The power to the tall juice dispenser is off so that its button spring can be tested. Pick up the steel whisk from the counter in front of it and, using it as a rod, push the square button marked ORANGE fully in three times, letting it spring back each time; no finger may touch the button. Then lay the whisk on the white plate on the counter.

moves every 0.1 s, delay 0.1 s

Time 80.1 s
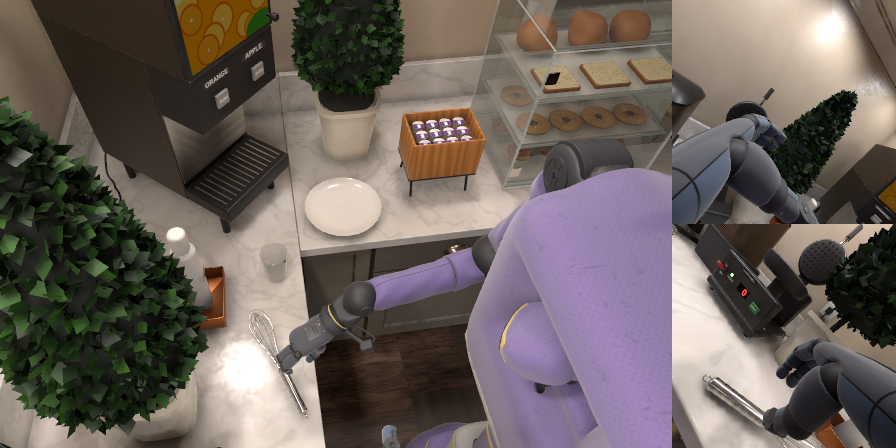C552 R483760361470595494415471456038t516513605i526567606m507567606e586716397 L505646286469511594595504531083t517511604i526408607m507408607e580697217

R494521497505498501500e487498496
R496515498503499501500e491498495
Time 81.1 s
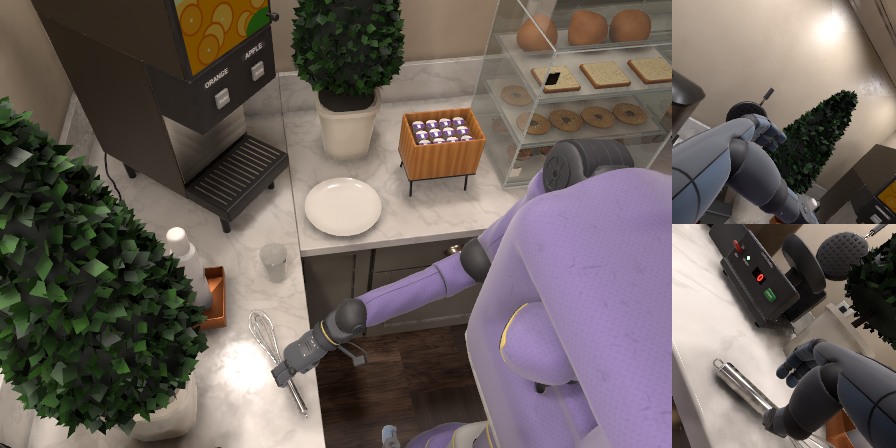C552 R480769359469595500416473452038t516513605i526567606m507567606e580715395 L505646286469511594595504531083t517511604i526408607m507408607e580697217

hold
hold
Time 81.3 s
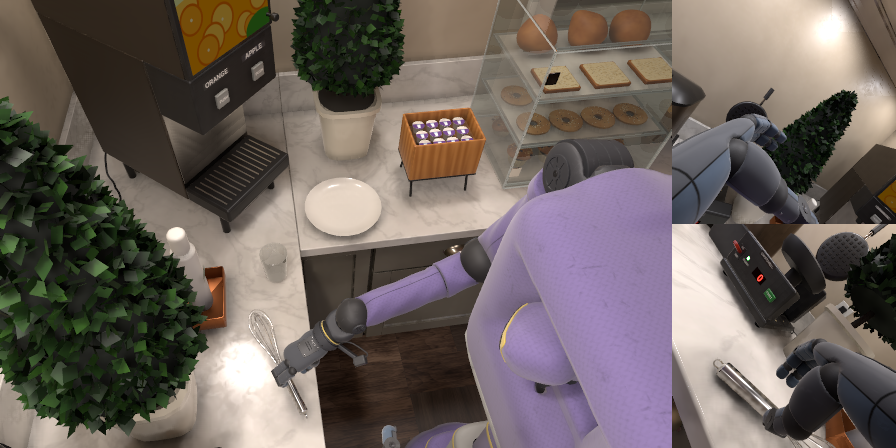C552 R480768359469595500416473452038t516513605i526567606m507567606e580715395 L505646286469511594595504531083t517511604i526408607m507408607e580697217

R501499501
R500500501
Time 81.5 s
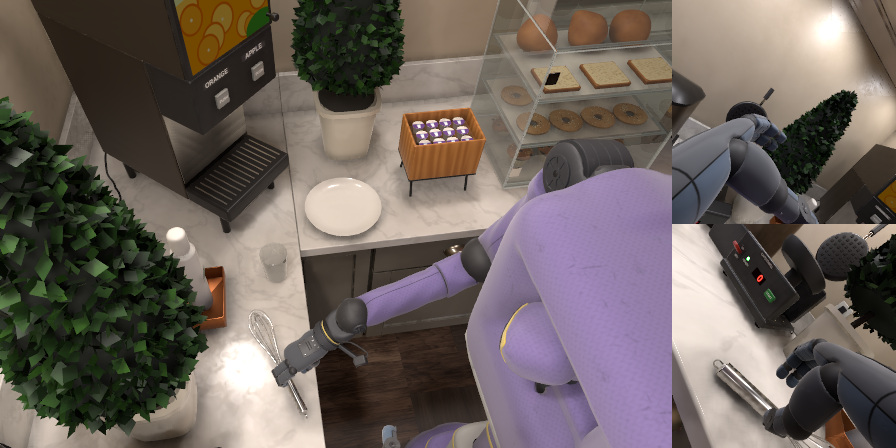C552 R480768359469595500416473452038t516513605i526567606m507567606e580715395 L505646286469511594595504531083t517511604i526408607m507408607e580697217

R499502502
R498503502
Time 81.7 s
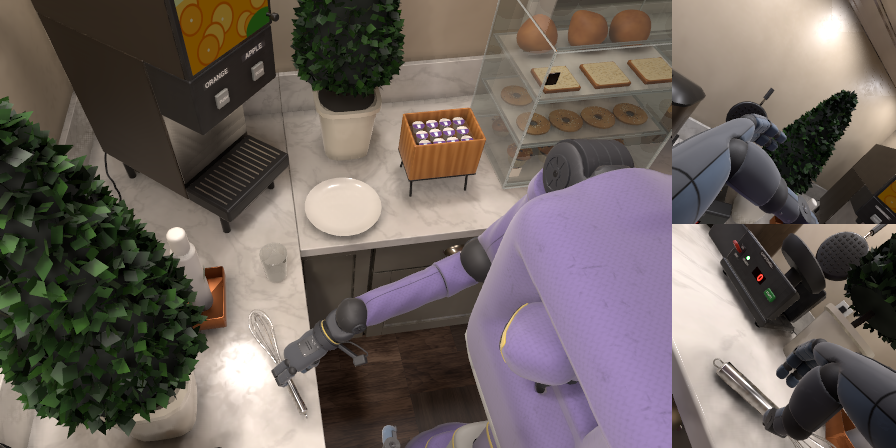C552 R480769359469595500416473452038t516513605i526567606m507567606e580715395 L505646286469511594595504531083t517511604i526408607m507408607e580697217

R498503502
R498503502
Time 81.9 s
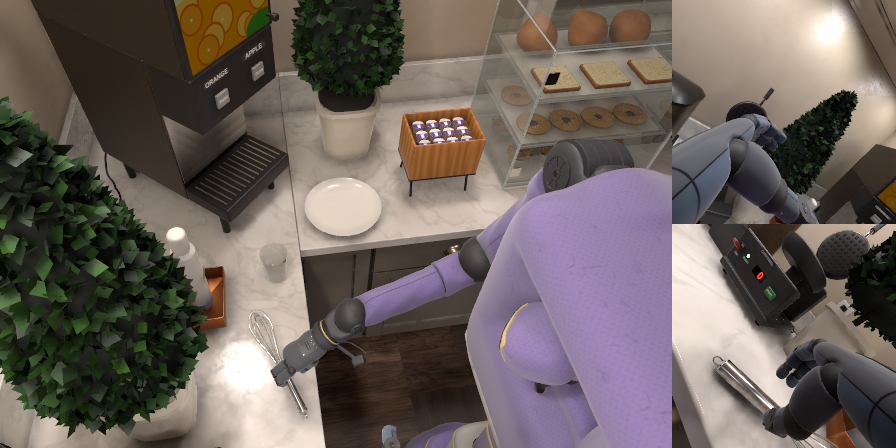C552 R479770360469595500416473452038t516513605i526567606m507567606e579715395 L505646286469511594595504531083t517511604i526408607m507408607e580697217

R498503502
R499503502
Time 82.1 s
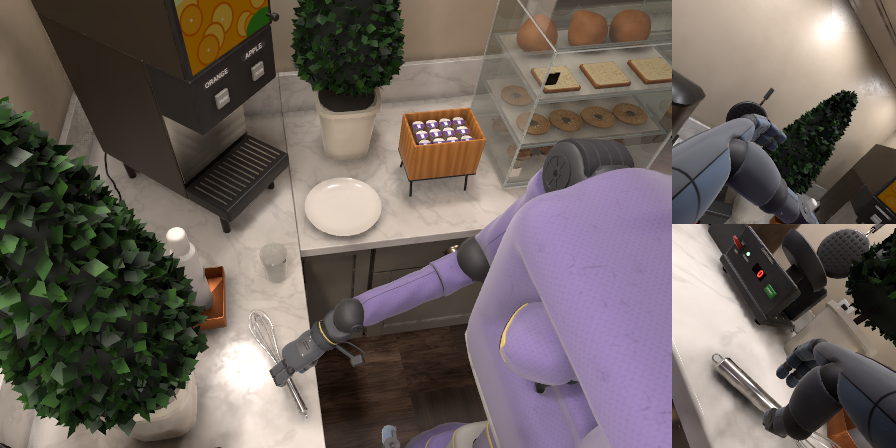C552 R479771360469595500416473452038t516513605i526567606m507567606e578715395 L505646286469511594595504531083t517511604i526408607m507408607e580697217

R499503502
R498504502
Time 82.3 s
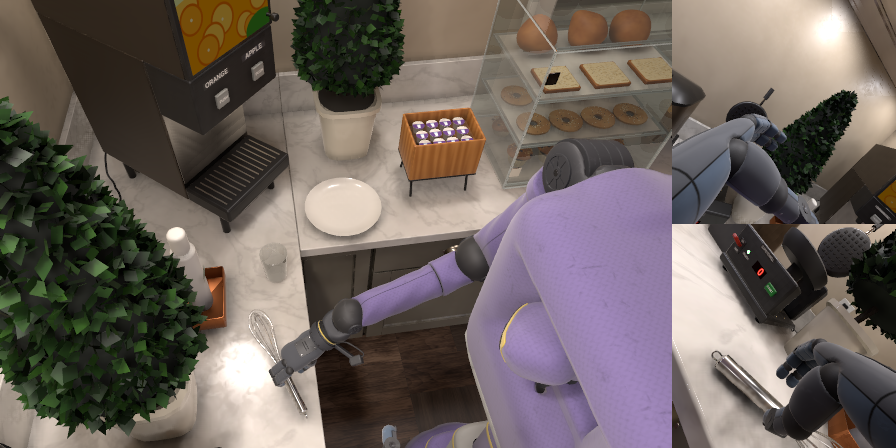C552 R478772361469595500416473452038t516513605i526567606m507567606e577714396 L505646286469511594595504531083t517511604i526408607m507408607e580697217

R498504502501501501500
R498503502
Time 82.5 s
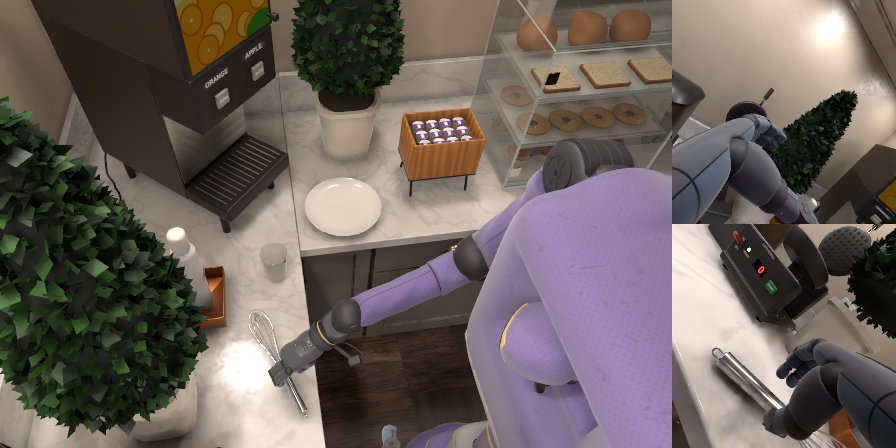C552 R478773361469595500416473452038t516513605i526567606m507567606e576714396 L505646286469511594595504531083t517511604i526408607m507408607e580697217

R499503500500500500500
R499503500
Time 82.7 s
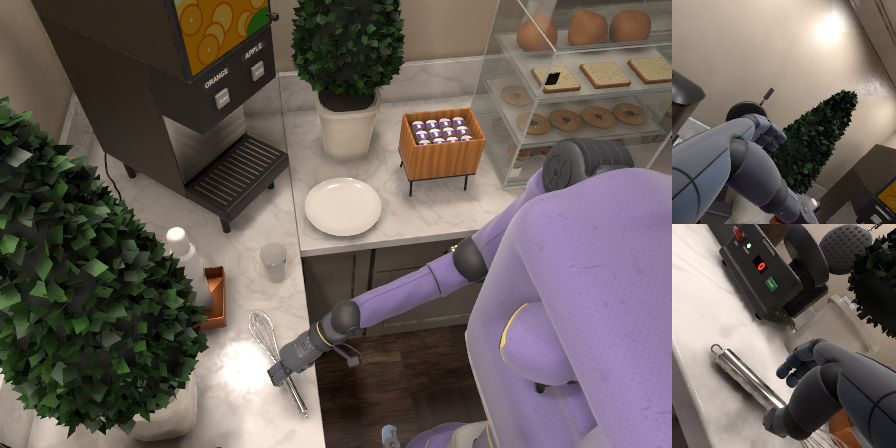C552 R477774361468595501416472453038t516513605i526567606m507567606e576714395 L505646286469511594595504531083t517511604i526408607m507408607e580697217

R500504500
R500503500
